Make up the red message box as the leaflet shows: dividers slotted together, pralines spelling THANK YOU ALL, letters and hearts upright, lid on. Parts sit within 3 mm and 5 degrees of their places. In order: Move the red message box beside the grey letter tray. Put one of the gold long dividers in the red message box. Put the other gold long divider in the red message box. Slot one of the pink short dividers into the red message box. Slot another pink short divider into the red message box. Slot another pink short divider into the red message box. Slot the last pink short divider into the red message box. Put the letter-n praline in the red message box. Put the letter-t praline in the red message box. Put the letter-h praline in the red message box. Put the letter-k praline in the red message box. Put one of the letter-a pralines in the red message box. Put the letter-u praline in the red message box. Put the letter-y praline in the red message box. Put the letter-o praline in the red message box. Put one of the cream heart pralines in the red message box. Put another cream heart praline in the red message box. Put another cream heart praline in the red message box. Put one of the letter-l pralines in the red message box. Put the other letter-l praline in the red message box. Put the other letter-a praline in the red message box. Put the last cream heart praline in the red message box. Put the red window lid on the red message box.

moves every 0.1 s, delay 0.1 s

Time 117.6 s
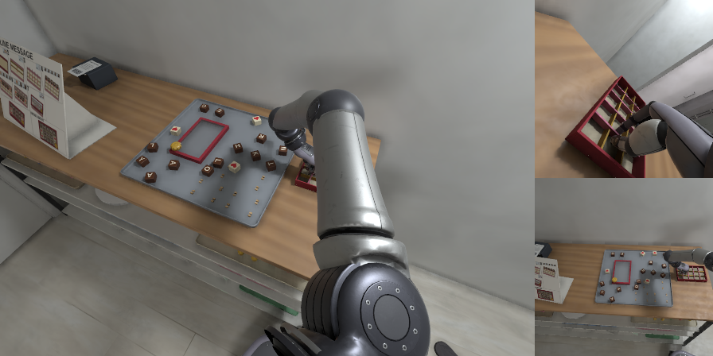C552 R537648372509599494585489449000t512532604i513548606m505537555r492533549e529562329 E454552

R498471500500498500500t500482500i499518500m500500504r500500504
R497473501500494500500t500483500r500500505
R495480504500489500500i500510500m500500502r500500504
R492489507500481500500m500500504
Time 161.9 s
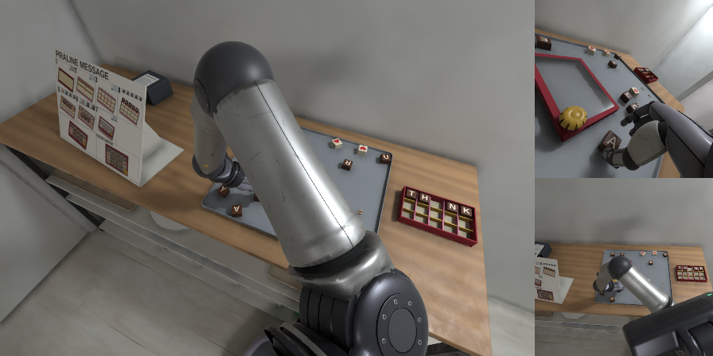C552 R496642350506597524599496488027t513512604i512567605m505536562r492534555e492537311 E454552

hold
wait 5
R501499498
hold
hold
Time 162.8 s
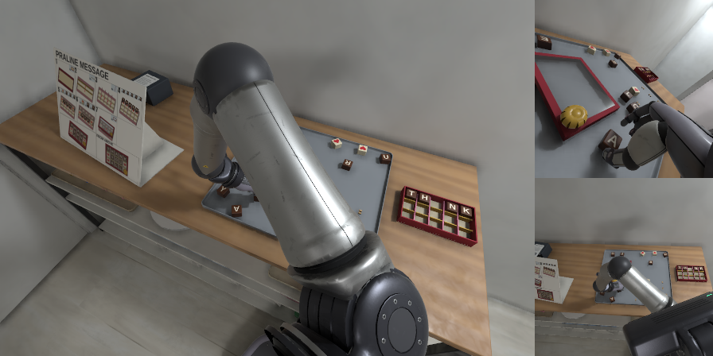C552 R496642350506597524599497488027t513512604i512567605m505536562r492534555e492537311 E454552

hold
R500505498t500502500i500497500
R500510497t500505500i500495500
R500511497i500495500e493508501
R499507498t500504500i500495500
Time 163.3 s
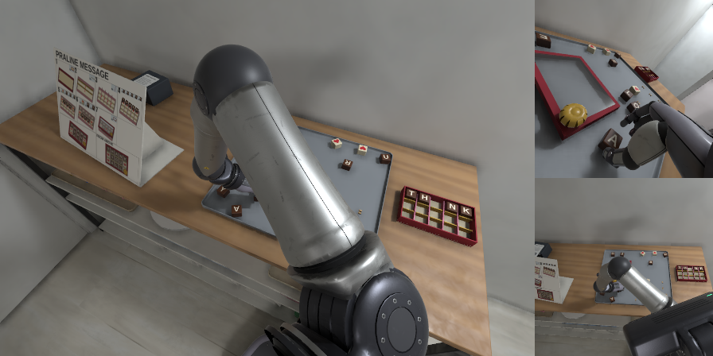C552 R496645350506597524599497488023t513515604i512564605m505536562r492534555e491539312 E454552

Rt500504500i500495500
Ri500495500
Rt500503500i500495500
Rt500503500i500494500
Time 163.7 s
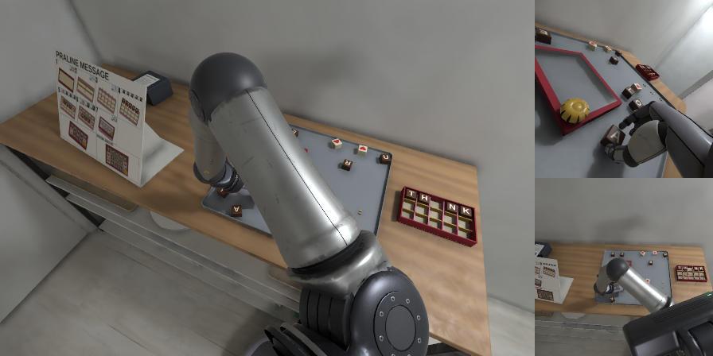C552 R496646349506597524599497488017t513518604i513559605m505536562r492534555e490540312 E454552

R500498499t500504500i500496500
R500496499t500502500i501496499
R500492499t500504499i501495498m500500498r500500498
R500487499t500506499i501493498m500500497
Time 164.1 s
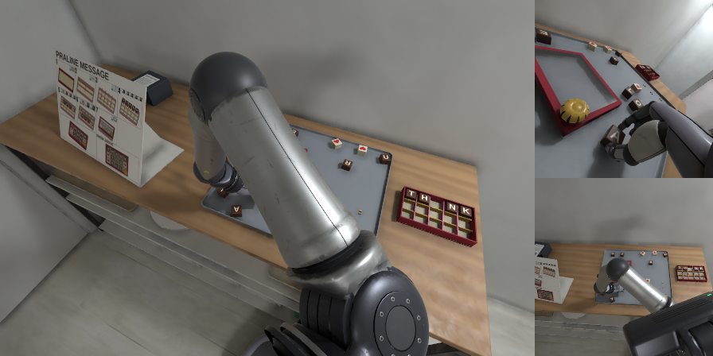C552 R496646349506597524599497488015t513519605i513557606m505536562r492534555e490540312 E454552

R501478499t500507499i500494499r500500498
R502472499m500500497r500500498
R502478499
hold
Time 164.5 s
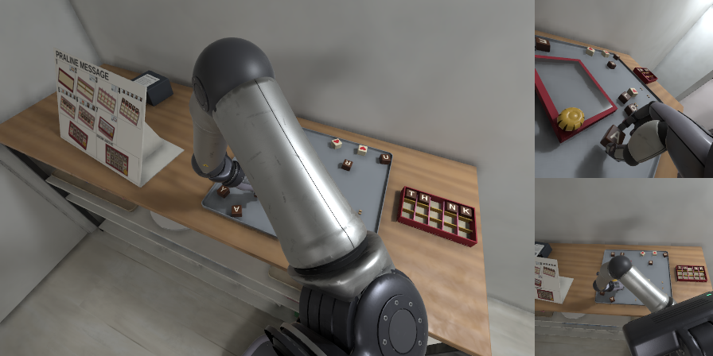C552 R496639349506597524599497488014t513520605i513556606m505537559r492534553e493535310 E454552

Rm500500499r500501498
hold
hold
R509493498500497499500
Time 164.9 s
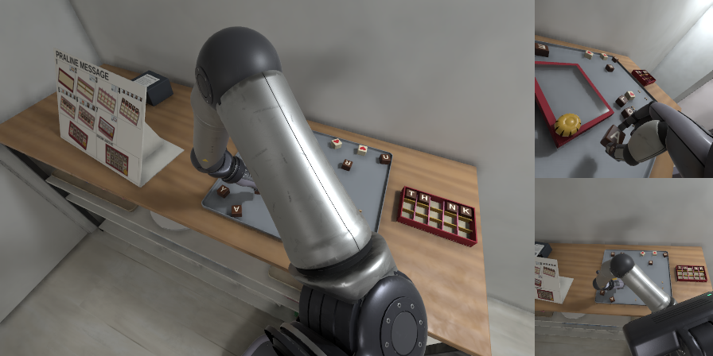C552 R497637350506597524599497488014t513520605i512556606m505537557r492535551e494533309 E454552

R520488499500494499500
R537488499500489498500e511482492
R550493500500486497500e510484492
R559497501501483496500
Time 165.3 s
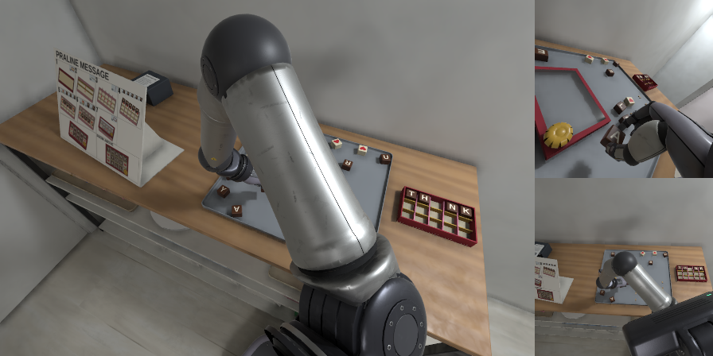C552 R503634350506597524600495495014t513520605i512556606m505537557r492535550e497529308 E454552

R562499501501482496500
R564499500501482496500
R564499500501482496500
R562498499500483496500e507504507
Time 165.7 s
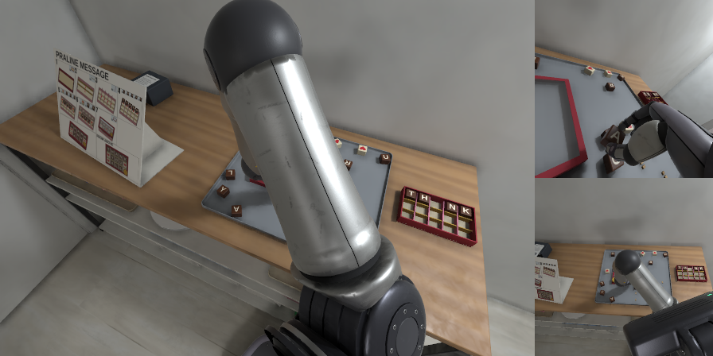C552 R525634351504596526598491517014t513520605i512556606m505537557r492535550e498526305 E454552

R560498499500484496500e537499517
R560499500501483497500
R562500500502482497500
R562500498502481497500
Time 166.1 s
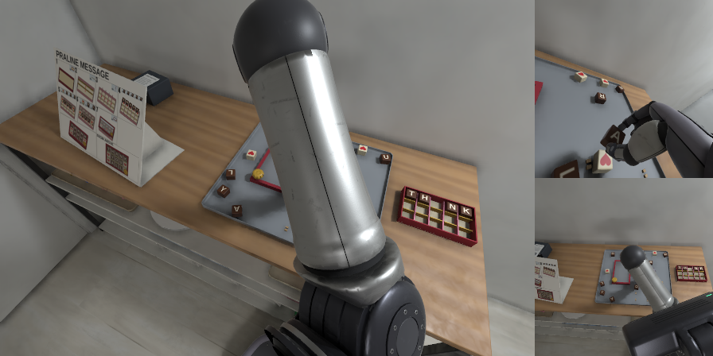C552 R551633351503596528591486539014t513520605i512556606m505537557r492535550e515525311 E454552

R562500493502481497500
R562500490503480497500e567506498
R563501489503480497500e550513501
R563500488503481497500e535519506
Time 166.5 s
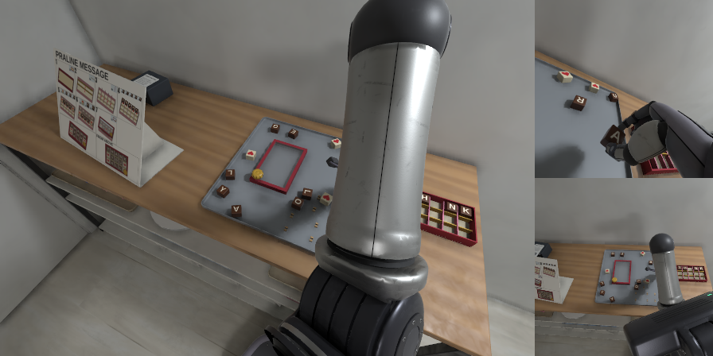C552 R571633350500595530580482557014t513520605i512556606m505537557r492535550e536525312 E454552

R563499489502481497500e530525509
R563499488502481497500e531529509
R563500488502481497500e532537509
R560500488503482497500e533538506
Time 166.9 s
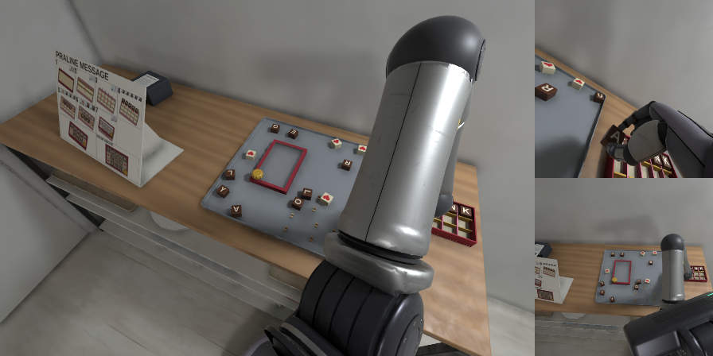C552 R594634346495594533564478573014t513520605i512556606m505537557r492535550e548534314 E454552

R554500489502484498500
R543502491502487499500
R532507493502490499500
R521509496502494499500
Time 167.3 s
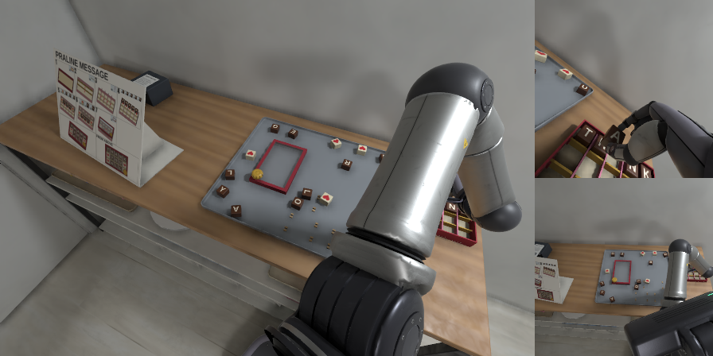C552 R614634342490594534547474584014t513520605i512556606m505537557r492535550e560547315 E454552

R513510497501496499500
R507508499
R504504499500499499500
R502501500
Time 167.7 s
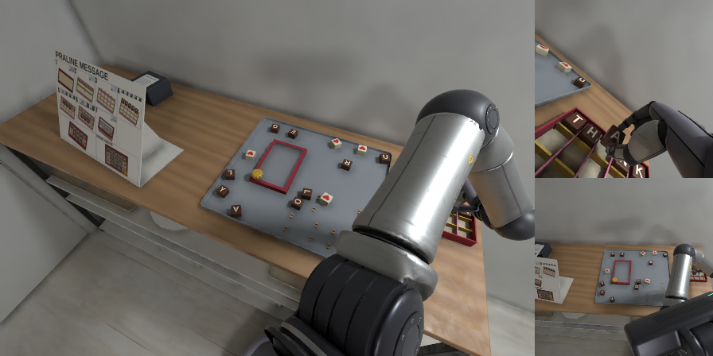C552 R621638341488593534541473587014t513520605i512556606m505537557r492535550e565554314 E454552

hold
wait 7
R498499500
hold
hold
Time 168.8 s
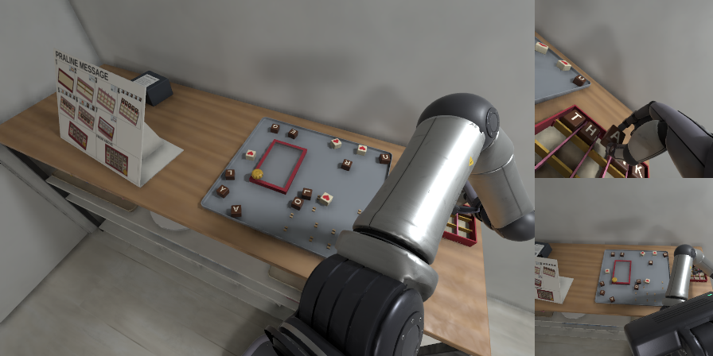C552 R622638341489593534541473587014t513520605i512556606m505537557r492535550e566555314 E454552

hold
R499504500503499500500
R499509499505499499500
R499515499
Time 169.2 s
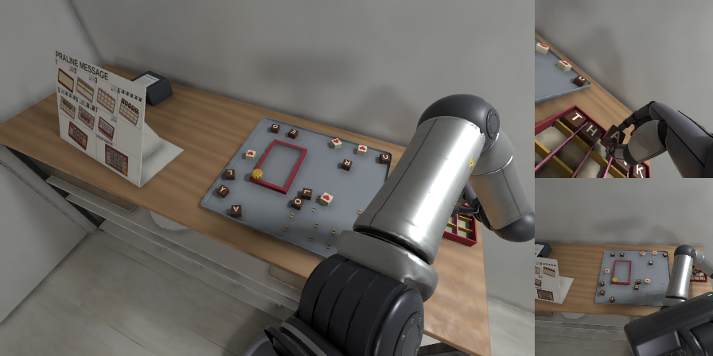C552 R621640341489592537540470587014t513520605i512556606m505537557r492535550e567556314 E454552

R499517500
R498515500
R499510500
hold
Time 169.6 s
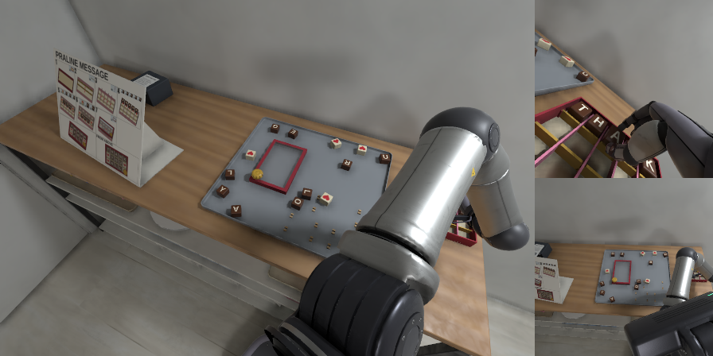C552 R621645341489592538540469586014t512520605i512557606m505537557r492535550e569560313 E454552

R499502499
hold
hold
hold
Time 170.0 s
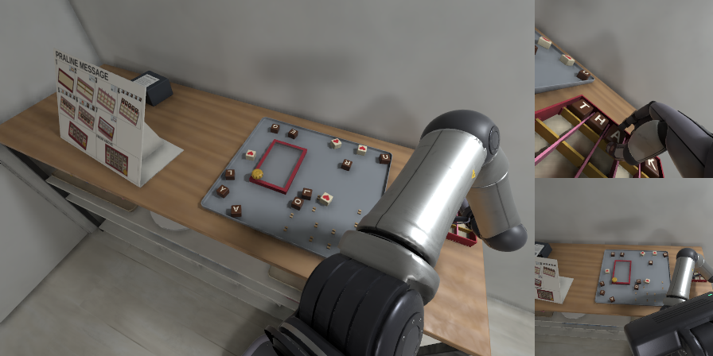C552 R621646341489592538540469586014t513521605i512557606m505537557r492535550e569560313 E454552

R499499500t501503499i501496499
R499498500t500499500i500499500
Rt500498500i500501500
Rt500497500i500503500
R498494500t500496500i500504500
R498488500t500493500i500508499m500500501r500500501
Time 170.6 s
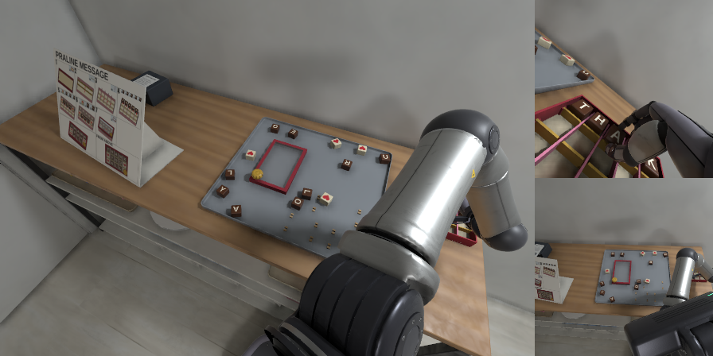C552 R621646341489592538540469586017t513518604i512560606m505537557r492535550e569560313 E454552

R498480501i500507499m500499503r500499503
R497476503m500500504r500499504
R494481509498498499500i500502500m500500504
R490490517496497499500r500500502
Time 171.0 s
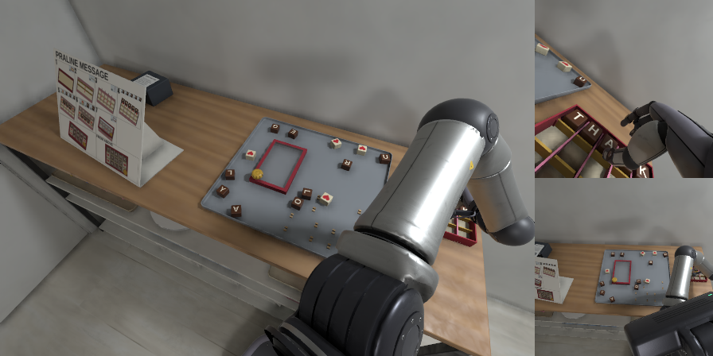C552 R621639342490592538540469586027t512512604i512567605m505536560r492534553e567556314 E454552

R483496530493494498500
R478498542491493496500r500500501e486484504
R473498550489491495500
R471497553489491494500
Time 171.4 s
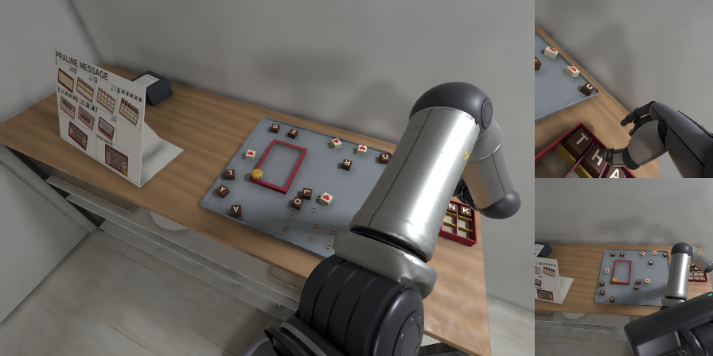C552 R615638353490595529532476591027t512512604i512567605m505536562r492534555e562551315 E454552

R470498554489490494500
R470498554489490494500
R472498550490491494500
R476499544491493494500
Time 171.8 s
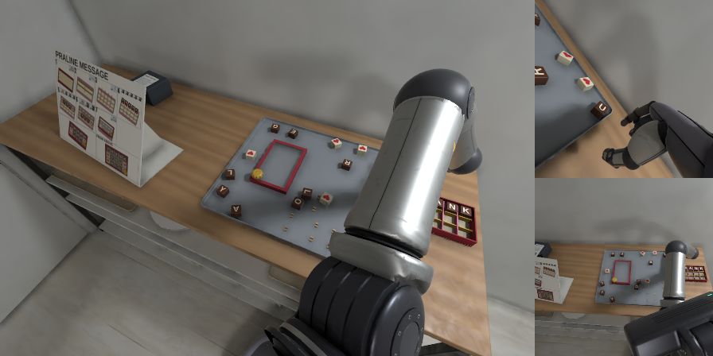C552 R605638373494599514519488597027t513512604i512567605m505536562r492534555e556548318 E454552

R481503534493494495500
R485508526495495496500
R490511516
R493510510499498499500
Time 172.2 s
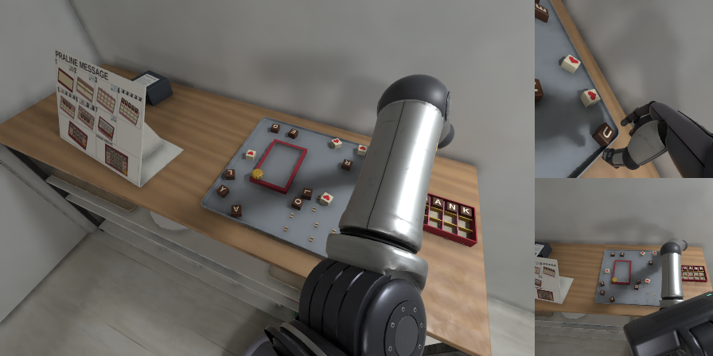C552 R598640385500600505511496599027t513512604i512567605m505536562r492534555e553553321 E454552

R496507505499499499500
R497503503
hold
hold
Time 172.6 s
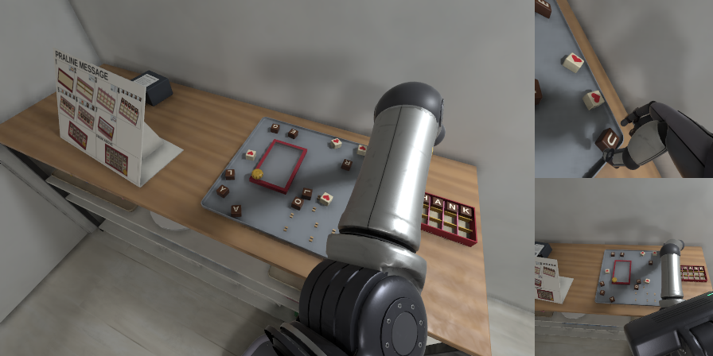C552 R597642387500600504510496599027t513512604i512567605m505536562r492534555e553555322 E454552

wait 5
R500499498
hold
hold
hold
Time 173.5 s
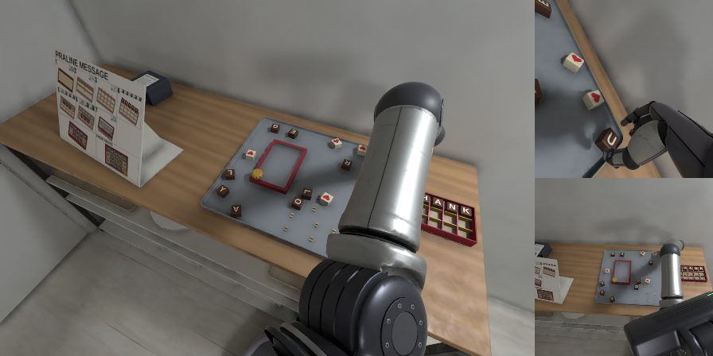C552 R597642387500600504510496599027t513512604i512567605m505536562r492534555e553555322 E454552

R500505498t500504500i500496500
R501509497t500505500i500495500
R501510497t500505500i500495500
R500507498t500504500i500495500
Rt500504500i500495500
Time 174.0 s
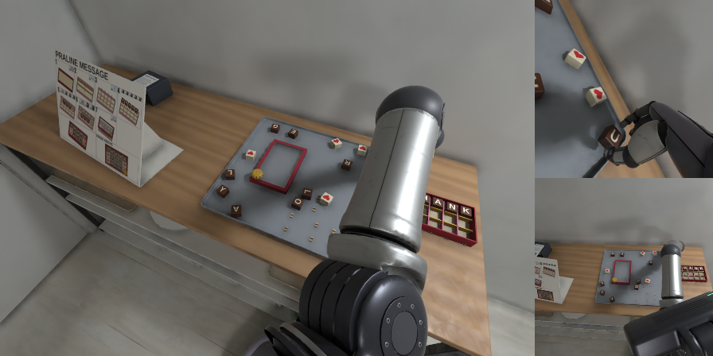C552 R598645386500600504510496599021t513516604i512563605m505536562r492534555e554557321 E454552

Rt500504500i500495500
Rt500504500i500495500
Rt500504500i500495500
R499498499t500501500i500498500
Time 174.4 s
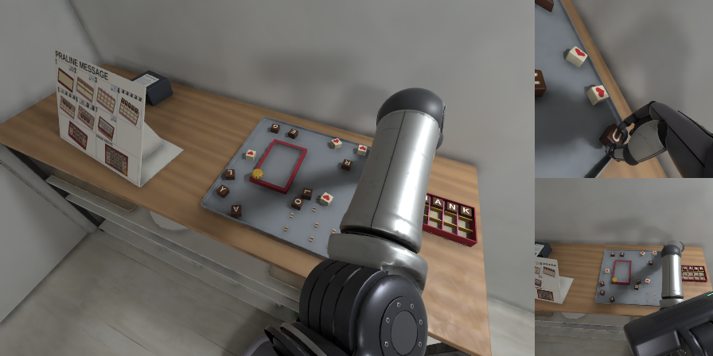C552 R598646386500600504510496599014t513520605i512558606m505536562r492534555e554557321 E454552

R499496499t500504499i501495499m500500499r500500499
R499492499m500500497r500500497
R500487499t501507499i501493499e499493499
R500478498t500507499i500494499m500500497
R500472497r500500498
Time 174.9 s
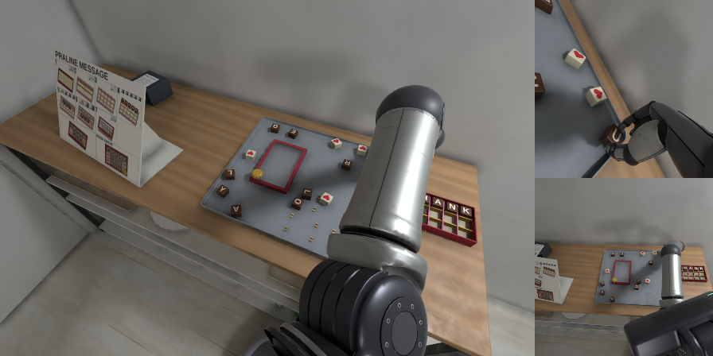C552 R598644386500600504510496599014t513520605i513557606m505536560r492534553e554556321 E454552

R500477498m500500498
hold
hold
hold
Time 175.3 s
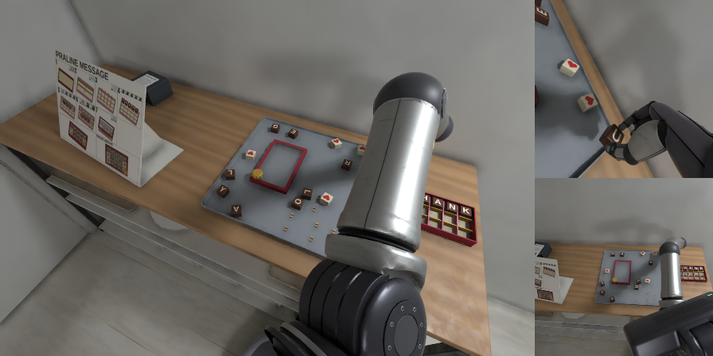C552 R598636386500600504510496599014t512520605i512557606m505536557r492534551e551551321 E454552

R499499499
R499498497500501500500
R503493491501502500500
R507489482502503500500
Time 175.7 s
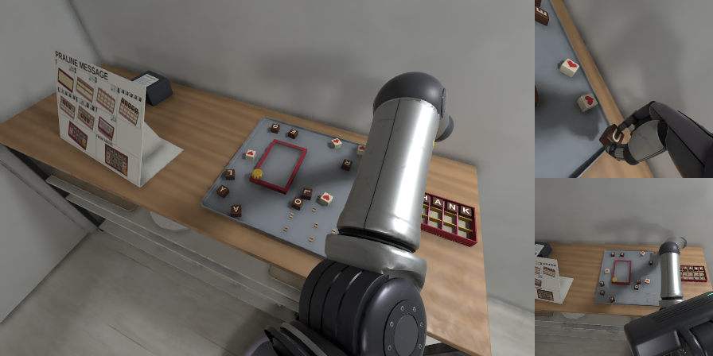C552 R598636386500600504510496599014t512520605i512557606m505536557r492534551e551551321 E454552

R514490469503505499500
R519495457504506499500
R524498449505508499500
R526499446505508499500
